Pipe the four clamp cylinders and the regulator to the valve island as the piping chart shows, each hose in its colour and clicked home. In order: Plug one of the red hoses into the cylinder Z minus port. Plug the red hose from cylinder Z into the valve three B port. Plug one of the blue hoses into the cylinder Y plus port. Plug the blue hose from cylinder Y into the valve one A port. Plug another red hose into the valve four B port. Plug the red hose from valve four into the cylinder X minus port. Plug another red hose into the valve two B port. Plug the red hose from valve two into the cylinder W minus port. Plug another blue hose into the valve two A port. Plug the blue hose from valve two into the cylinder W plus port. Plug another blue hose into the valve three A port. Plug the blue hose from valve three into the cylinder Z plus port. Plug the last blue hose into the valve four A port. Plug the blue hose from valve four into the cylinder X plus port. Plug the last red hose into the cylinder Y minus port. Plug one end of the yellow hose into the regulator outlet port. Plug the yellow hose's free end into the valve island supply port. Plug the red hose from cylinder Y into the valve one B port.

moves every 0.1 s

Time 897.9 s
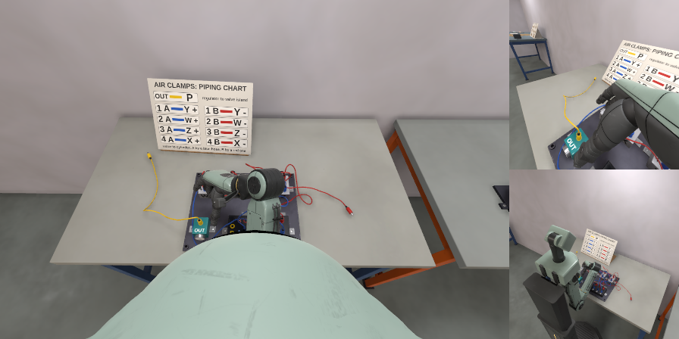C556 R465658327456586475448498585081t520489648i520624649m508553589r487549580e504662248 E500556

hold
hold
R499500501t500503501i500497501
R496500504501498499500t500508501i500491501
R490500508502496498500t500512501i500488501
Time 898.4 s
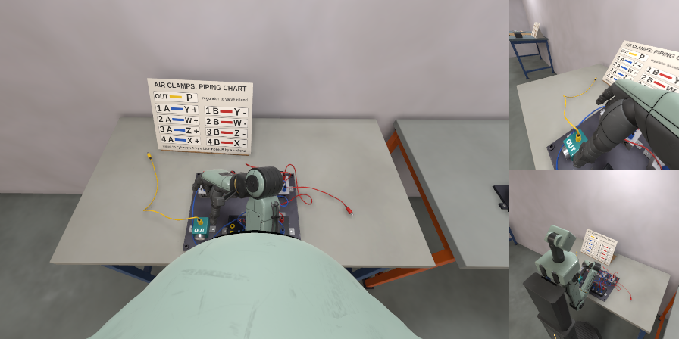C556 R464658328458587475446498584074t520492649i520618650m508553589r487549580e504662249 E500556

R482500515503493496500t500512500i500488500
R475500522504490494500t500511500i500490500
R467499529506487492500t500511500i500490500
R460499534508485491500t500510499i500489495
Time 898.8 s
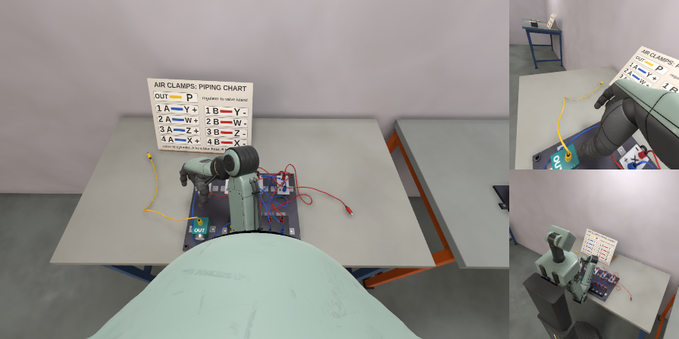C556 R451658339472593475432499573052t520507649i520604650m508552589r487549580e501660264 E500556

R457498537508485492500t500510493i500489489
R455497538508486493500t501511485i502490484
R455497538509487494500t501510482i502491485
R455497538509489496500i502491491
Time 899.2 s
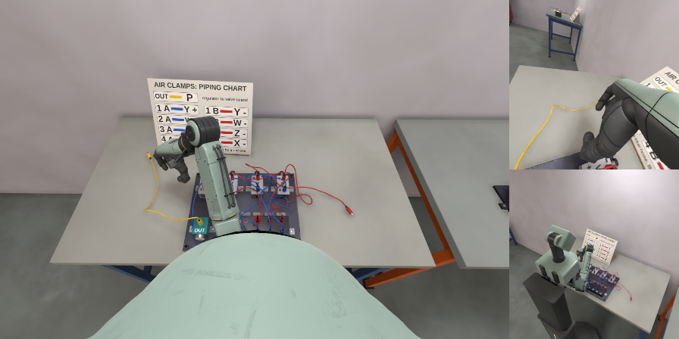C556 R432658356487597481417500556031t521521633i522589632m508553589r487549580e491653284 E500556

R456498538508490496500t501506493i501490497
R457500538508490496500t501508498i501495500
R458501537509489497500t501510499i501495500
R459502535509489498500t500508500i500496500
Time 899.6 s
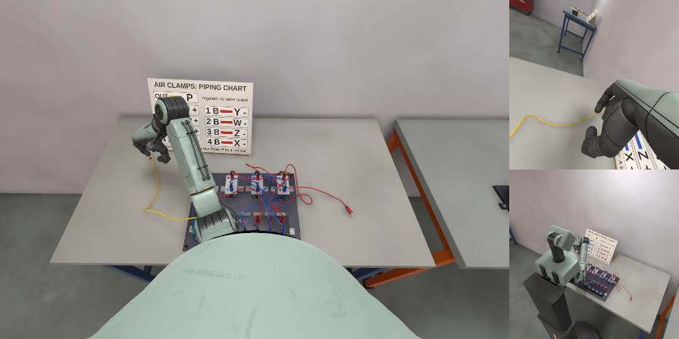C556 R413658372496599490409500541018t522530629i523582630m508553589r487549580e479642299 E500556

R463503532508491498500t500502500i500496500
R468503528508491498500t500501500
R473502525508492499500t500501500
R475501522507493499500t500503500
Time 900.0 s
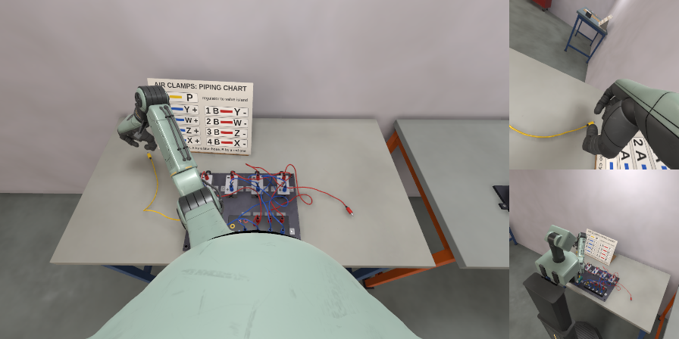C556 R399659385501600500404501529014t522533629i523579631m508552589r487549580e469631309 E500556

R478501520506494499500t501502499i501496499m500500499r500500499
R479501519506494500500t500501500i500499500m499500500r500499500
R481502518506494500500t500502499i500498499r500500499
R483501516506494500500t500500501i500502500m500500501r500500501
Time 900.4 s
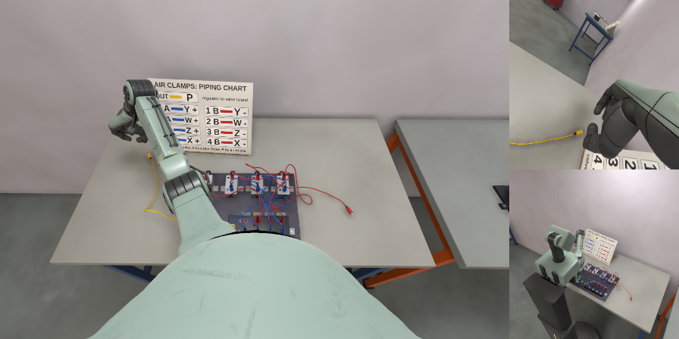C556 R390660393502600507402501519010t522535628i524576630m507552589r487548579e463621315 E500556

R485501514505495500500
R488501511504496500500
R492501508503497500500
R495500505t500500499
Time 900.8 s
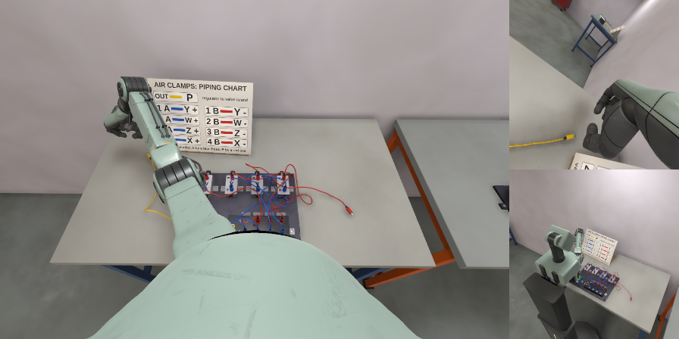C556 R385660398502599512401501513012t522534629i524578630m508552590r487548580e459614319 E500556

R498500503
hold
hold
hold
hold
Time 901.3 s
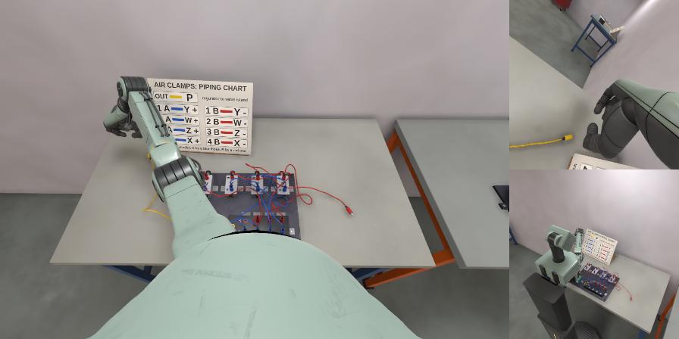C556 R384660398502599513401500513012t522535628i524578630m508552590r487548580e458613319 E500556

B504500500
B512500500
B520500500
B520500500
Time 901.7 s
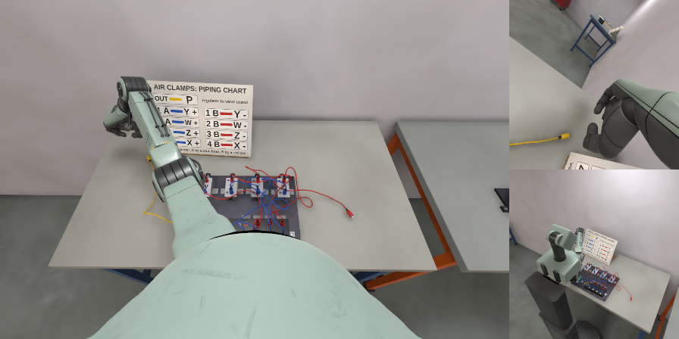C556 R384660399502599513401500513012t522535628i524578630m508552590r487548580e458613322 E500556

hold
hold
hold
hold
